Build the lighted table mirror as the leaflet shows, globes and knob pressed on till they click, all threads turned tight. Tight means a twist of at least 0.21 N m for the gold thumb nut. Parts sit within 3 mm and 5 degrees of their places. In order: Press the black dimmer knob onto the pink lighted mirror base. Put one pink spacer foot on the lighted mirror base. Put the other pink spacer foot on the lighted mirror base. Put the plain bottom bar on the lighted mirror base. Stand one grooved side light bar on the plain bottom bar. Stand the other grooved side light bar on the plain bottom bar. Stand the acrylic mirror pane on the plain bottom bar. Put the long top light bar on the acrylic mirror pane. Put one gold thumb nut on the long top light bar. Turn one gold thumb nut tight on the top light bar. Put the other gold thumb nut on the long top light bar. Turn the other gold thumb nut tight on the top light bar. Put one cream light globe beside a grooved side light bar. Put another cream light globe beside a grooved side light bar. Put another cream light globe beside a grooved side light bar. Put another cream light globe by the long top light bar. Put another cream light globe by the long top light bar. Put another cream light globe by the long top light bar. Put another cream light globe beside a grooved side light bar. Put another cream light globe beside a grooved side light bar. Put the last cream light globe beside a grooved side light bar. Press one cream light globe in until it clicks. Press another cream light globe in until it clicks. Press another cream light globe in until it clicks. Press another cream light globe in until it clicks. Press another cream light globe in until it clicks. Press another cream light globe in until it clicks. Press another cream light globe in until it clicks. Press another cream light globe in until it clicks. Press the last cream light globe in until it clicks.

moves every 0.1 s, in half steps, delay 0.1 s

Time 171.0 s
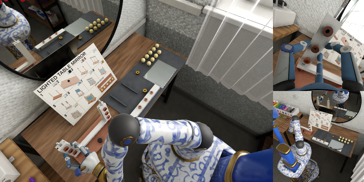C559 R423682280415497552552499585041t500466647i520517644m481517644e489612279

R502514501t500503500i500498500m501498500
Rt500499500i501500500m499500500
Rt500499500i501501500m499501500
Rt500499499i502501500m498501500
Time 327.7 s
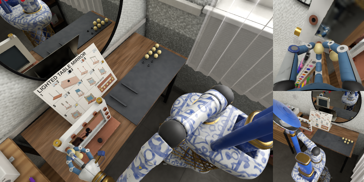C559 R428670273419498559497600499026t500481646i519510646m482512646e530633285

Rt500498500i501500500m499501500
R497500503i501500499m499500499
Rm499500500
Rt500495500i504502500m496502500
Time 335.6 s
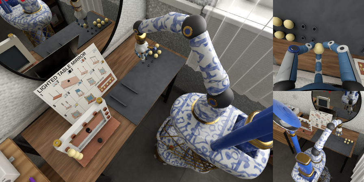C559 R508692430514599510425517437025t500481646i518511646m482510646e556594377

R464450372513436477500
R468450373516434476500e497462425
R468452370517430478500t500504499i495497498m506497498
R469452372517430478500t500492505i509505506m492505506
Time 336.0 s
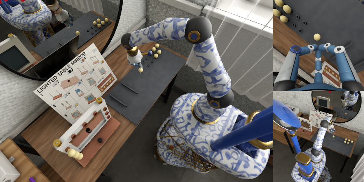C559 R501682407520594527459533415002t500490642i507504641m492504641e555587364

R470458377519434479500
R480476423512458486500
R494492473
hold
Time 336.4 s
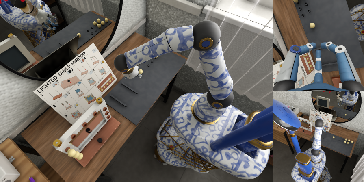C559 R495674384517587547504547412018t500483647i515508646m485508647e555582351

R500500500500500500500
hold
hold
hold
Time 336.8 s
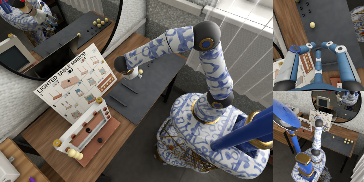C559 R495674384517587547505547412020t500482647i516509647m485509647e555582351

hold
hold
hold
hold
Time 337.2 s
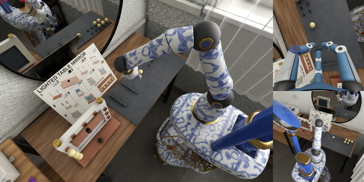C559 R495674384517587547505547412020t500482647i516509647m485509647e555582351

R500500503
R506508511493500499500t500494500i505503500m495503500
R510516522486498495500t500490500i509505500m491505500
R515526537477498496500i508505500m492505500
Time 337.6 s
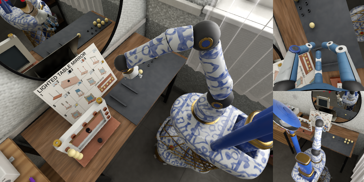C559 R496676386518589543506543410028t500477647i519511647m481511647e555582353

R520536550470498498500
R526546571460496503500
R530552587457492510500
R530554599460492518500
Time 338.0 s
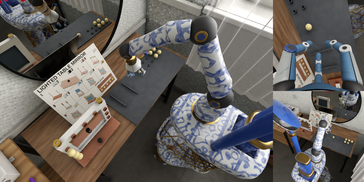C559 R501685399516597519509518402040t500472647i524514647m476514647e558586366

R528554599469494523500
R524552585480496523500
R520550565488498519500
R511542536495498512500
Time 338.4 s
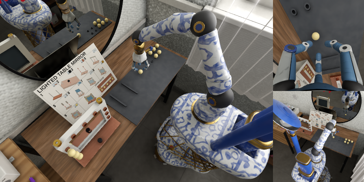C559 R506697417502600503511503401040t500472647i524514647m476514647e565592382

R504534514
R500518500
R501506498
hold
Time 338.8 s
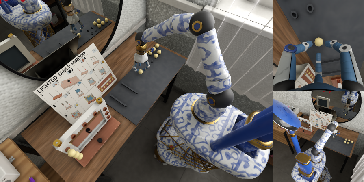C559 R506701418500600502512502401040t500472647i524514647m476514647e565594384

hold
R498520499
R500542497
R501550498
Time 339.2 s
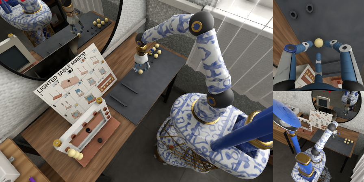C559 R506706418500600502512502401040t500472647i524514647m476514647e563596386

R500540500
R500524500
hold
hold
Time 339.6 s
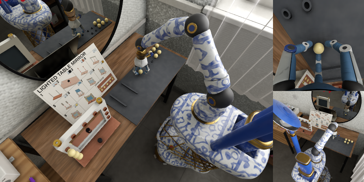C559 R506711419500600502512502401040t500472647i524514647m476514647e562598387

Rt500504500i497498500m503498500
Rt500506500i495497500m505497500
hold
Rt500506500i495497500m505497500
Rt500505500i495497500m505497500
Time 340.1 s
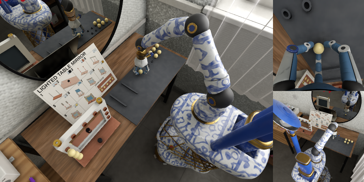C559 R506711418500600503512503401030t500478647i520512647m480511647e562598387

Rt500503498i496498498m504498498
Rt500507496i491495495m509495495
Rt500511494i486492492m514492492
hold
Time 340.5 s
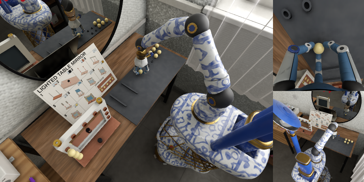C559 R506711418500600503512503401026t500480646i519511646m482511646e562598387

Rt500510496
hold
hold
R500488500
R500474497
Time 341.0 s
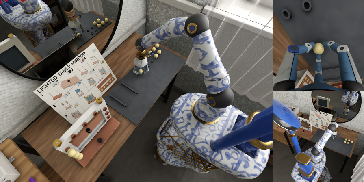C559 R506711418500600503512503401025t500480646i518510646m482511646e562598387

R498460490501496498500
R491450476504488498500
R482442444510472495500
R476436412517456493500
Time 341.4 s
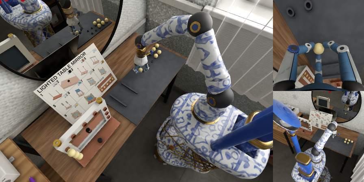C559 R506704416500600504515504401025t500480646i518510646m482511646e563594384

R472436387522444493500
R472438377527436494500
R475442371530432497500
R477446368530430500500
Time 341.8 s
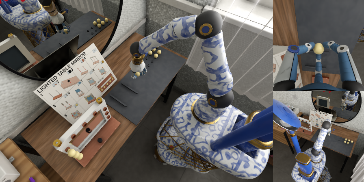C559 R500691395500598520551517415025t500480646i518510646m482511646e563583367

R477452365530428500500
R474454366531428498500
R469458366533430499500
R465462368533434502500
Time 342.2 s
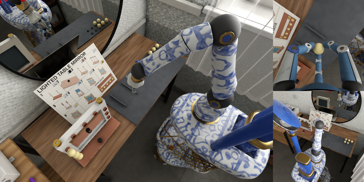C559 R494680368486591539585531457025t500480646i518510646m482511646e568575348

R461466369533440505500
R458468369534446506500
R452468370533452508500
R449468373532456512500
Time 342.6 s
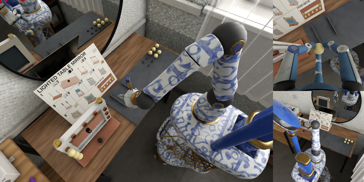C559 R484671337461577550592539511025t500480646i518510646m482511646e563575336

R443468378529462515500
R437468381527468518500i487494494m512491494
R430472383525476520500
R425474386524482521500e425556440
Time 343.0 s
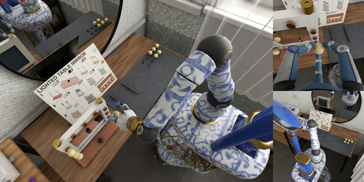C559 R473664314443563552582541539025t500480646i518510646m482510646e554580330

R416478389523486523500e425568431
R411482398521490524500
R414488411519494524500
R422492428516494522500
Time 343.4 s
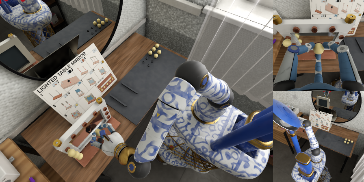C559 R453658288429543556570546555025t500480646i518511646m482510646e537597311

R437494463510496516500
R454498497505498510500
R474498512
hold
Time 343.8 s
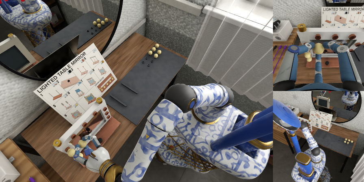C559 R442656281425533557565548559025t500480646i518511646m482510646e533605305

hold
hold
hold
Ri487493494m513492493
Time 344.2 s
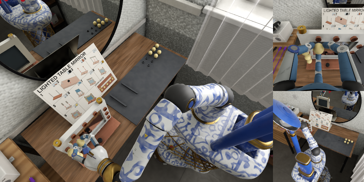C559 R441656281424532557564549559025t500480646i518511646m482510646e533605305

R500502503
hold
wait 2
R489498506
R481498513
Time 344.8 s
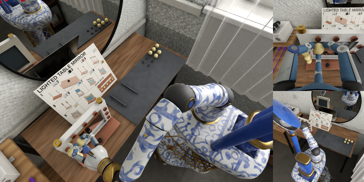C559 R441657282424532557564549559025t500480646i518511646m482510646e533605306

R482500514
R489498509
R495496503499498502500
R496496502
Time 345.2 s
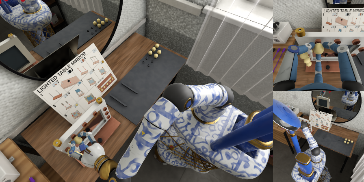C559 R438656284424532557565548559025t500480646i518511646m482510646e532605306

R499496502502500504500
R499498502506500508500
R499504502507502522500e492518488
R499508502504504538500
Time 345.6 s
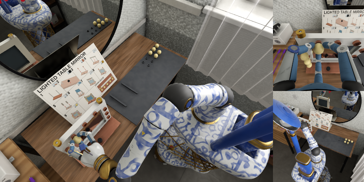C559 R437656284422528557562550560025t500480646i518511646m482510646e531607305

R497512503487508558500t500509496i488492494m514493494
R497512503466510572500
R496510505445508574500e482540487
R496506505434504569500e483528501
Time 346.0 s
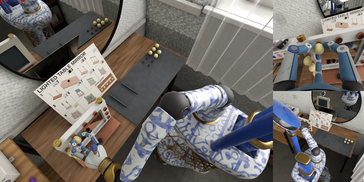C559 R437658284420505559542575551025t500480646i518511646m482511646e530612301

R496502505430502561500
R497500503435500552500
R499500504458500532500
hold
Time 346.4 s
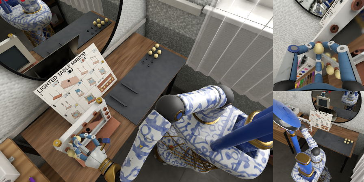C559 R436658285420497559499600503025t500480646i518510646m483511646e527616302

hold
R497500503500500500500
hold
hold
Rt500507497i490495495m509494495
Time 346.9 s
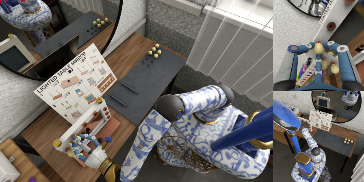C559 R436658285420497559496600500025t500480646i519510646m482511646e527617302

Rt500502499i496498499m503498499
R500500503t500499500i501500500m499500500
Rt500499500i501501500m499501500
Rt500498500i502501500m499501500
hold
Rt500498500i502501500m498501500
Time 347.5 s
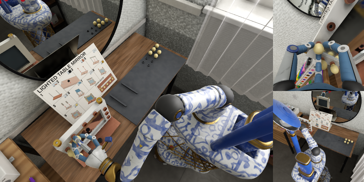C559 R436658285420497559496600500029t500478646i520511646m481512646e527616302

R500498500t500494500i505503500m494504500
Rt500494500m493504500
Rt500495500m495503500
Rm498501500
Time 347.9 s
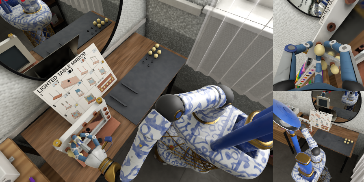C559 R436658285420497560497600500039t500473646i524513646m476514646e527616302

Ri501501500
Rt500499500
R505500497
R512500492
R522500484e503500497
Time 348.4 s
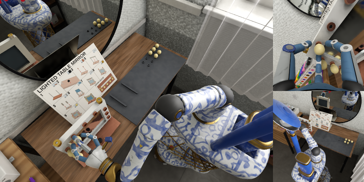C559 R437658284420497559497600500044t500470646i526515646m474516646e527616302

R528500480t500502500i498499500m501499500
R537500474i497498499m503498499
R545498473498502496500t500506499i492496498m507495498
R558494498492510488500t500501500i499500500m501499500
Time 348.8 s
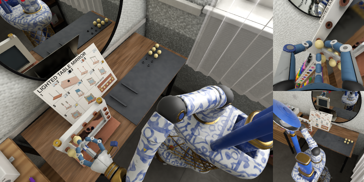C559 R443658280420498559497600500040t500472646i524514646m475515646e528616300

R567490535484518478500t500504499i495497499m505497499
R567490575478526470500t500498501i503502502m498501502e515436561
R560490604472530462500m498501501e517430587
R560492619466532460500i504502501e526426598
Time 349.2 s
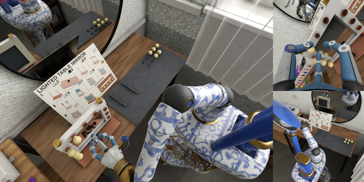C559 R457658289429518568513598487035t500474646i521512646m478513646e532606306

R567494620462534464500e537428600
R573500617460538470500
R574504616459542474500
R571508616461550481500
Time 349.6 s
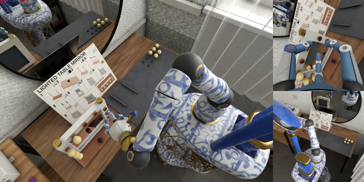C559 R471659314453551572528586458039t500472647i524514647m476514646e539591326

R570512617465556488500
R560518619474564496500
R553524624482568500500e516494554
R545528628489572504500e503506554
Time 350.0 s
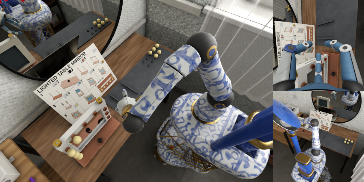C559 R486663338485569571510572432040t500472647i524514647m476514646e549583339

R541532629493572505500
R539536628492572503500
R539538628488570505500
R541542626483568507500
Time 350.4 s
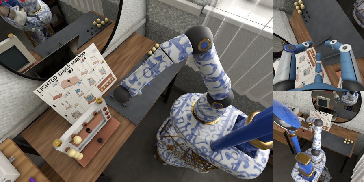C559 R497671368522576562467565432040t500472647i524514647m476514646e550586353

R540544624481566510500
R539544625478566513500
R541542626477564517500e528520583
R542540628479562524500e539520583
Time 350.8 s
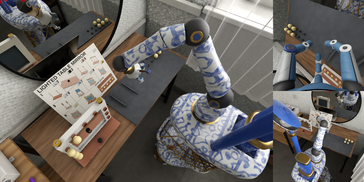C559 R506681394538586534432551447040t500472647i524514647m476514646e554590369

R542536631482560527500e546520578
R544532629485556529500e550520571
R548530627488552529500e557520566
R555528625492550530500
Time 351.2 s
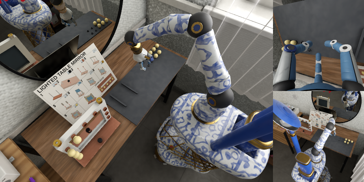C559 R514688417530595511410532472040t500472647i524514647m476514646e561593381

R559526624496548529500
R563524619500546527500
R567524615502544525500
R566526601504538522500
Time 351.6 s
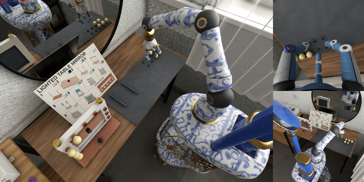C559 R528694445510599500401510508040t500472647i524514647m476514646e576599395

R559530581505530518500
R539532550504518511500
R519530524503510505500
R505520507
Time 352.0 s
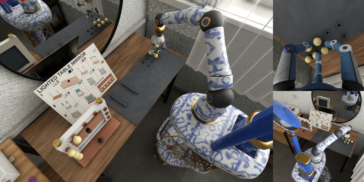C559 R537700457501600501403501523040t500472647i524514647m476514646e582603400

R502506501502500501500
hold
hold
hold
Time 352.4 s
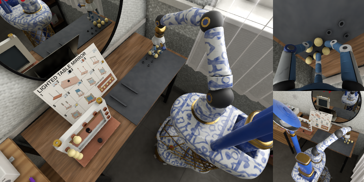C559 R537701457500600502403500523040t500472647i524514647m476514646e583603400

hold
R500500497
hold
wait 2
R500520500
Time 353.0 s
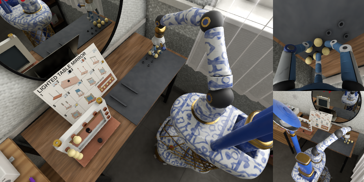C559 R537701457501600502403500523040t500472647i524514647m476514646e583603400

R500540500
R500546500
R501538498e501520514
R500522500
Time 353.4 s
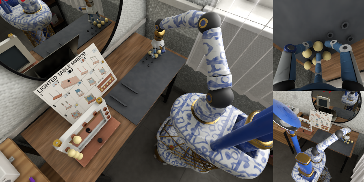C559 R537709457501600502403500523040t500472647i524514647m476514646e582607402

hold
R500500500
Rt500503500i498499500m502499500
Rt500505500i493496500m504498500
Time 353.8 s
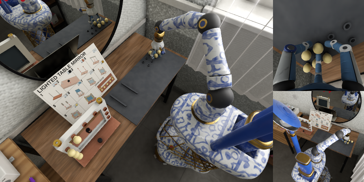C559 R537711457501600502403500523040t500472647i524514647m476514646e582608403

Rt500505500i491495500
Rt500505500i496498500m504498500
Rt500505500i496498500m504498500
Rt500501500i498499500m501500500
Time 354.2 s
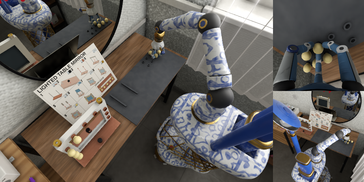C559 R537711457500600502403500523029t500478647i518511647m479512647e582608403

Rt500504498i493496497m506496497
Rt500508496i488493494m511493495
Rt500511495i485491492m514492493
hold
